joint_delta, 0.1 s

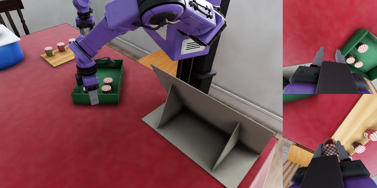R joints 158 39 -17 121 -42 -41 -45, 384 -411 110, 0 0 -100, 93 -36 0, 45. L joints 127 28 38 112 -50 -60 77, 452 147 121, 0 0 -100, 0 -100 0, 40. Torso joints 740. Base. Camera 481 763 649, -26 -71 -66, -94 35 0

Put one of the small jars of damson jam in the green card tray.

R447427594536513538585490 L501501500501499501500500
